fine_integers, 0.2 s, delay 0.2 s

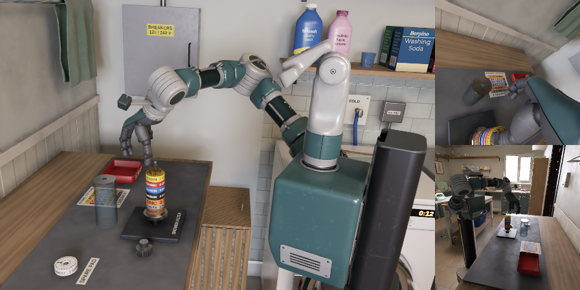R 499 42 212, -1 1 -100, 95 -30 -1, 72, tips 15 3 125, 23 90 126, 6 90 126, -10 40 66, -21 39 60. Base. Camera -74 754 580, 41 -84 -34, -89 -45 5
49920,4200,21162,-25244,-18493,6,7165,1543,333,12457,2343,8974,12552,630,9021,12577,-980,3983,6591,-2116,3882,5966,0,0,0

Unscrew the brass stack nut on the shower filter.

46033,2490,22098,-27118,-15614,78,7168,1549,286,12463,2338,8955,12553,627,9039,12578,-984,3981,6577,-2090,3874,5973,4,-6,0
